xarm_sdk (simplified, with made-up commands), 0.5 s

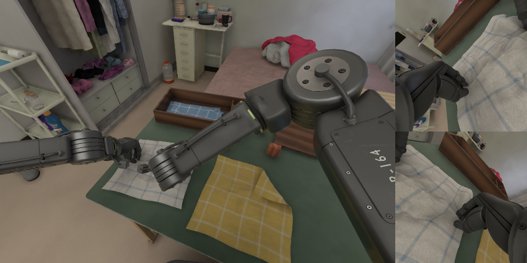R 402 78 12, 0 1 -100, 98 -18 0, 0, tips 13 30 104, 20 42 105, 6 43 105, -8 36 48, -18 35 43. L 434 252 12, 0 0 -100, -98 19 0, 0, tips 14 -31 103, 19 -43 104, 6 -40 105, -8 -36 47, -18 -35 43. Base. Camera 132 9 482, 69 6 -72, 9 -100 0
right.set_servo_cartesian([401.7, 78.0, 12.3, 179.8, -0.4, 79.7])
right.set_gripper_position(0)
right.move_thumb(12.8, 30.1, 103.9)
right.move_index(20.0, 42.0, 105.4)
right.move_middle(5.9, 43.3, 104.8)
right.move_ring(-8.1, 36.1, 47.6)
right.move_little(-18.2, 34.9, 43.3)
left.set_servo_cartesian([433.8, 252.0, 12.1, -179.8, 0.2, -101.1])
left.set_gripper_position(0)
left.move_thumb(13.9, -31.3, 103.3)
left.move_index(19.0, -43.3, 104.2)
left.move_middle(6.0, -40.0, 104.9)
left.move_ring(-8.2, -35.9, 46.9)
left.move_little(-18.3, -35.4, 42.8)
base.move(0.0, 0.0, 0.0)

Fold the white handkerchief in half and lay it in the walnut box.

right.set_servo_cartesian([400.8, 78.4, 36.9, 180.0, -0.2, 79.7])
right.set_gripper_position(3)
right.move_thumb(13.9, 40.1, 100.9)
right.move_index(18.1, 35.8, 102.9)
right.move_middle(5.2, 38.1, 102.5)
right.move_ring(-8.2, 35.3, 48.2)
right.move_little(-17.9, 34.6, 43.7)
left.set_servo_cartesian([433.2, 251.8, 37.5, -180.0, 0.1, -101.1])
left.move_thumb(13.8, -38.7, 100.9)
left.move_index(19.0, -40.3, 103.2)
left.move_middle(4.9, -34.6, 102.5)
left.move_ring(-8.3, -36.0, 46.6)
left.move_little(-18.1, -35.5, 42.8)
base.move(-0.1, -0.1, 0.0)
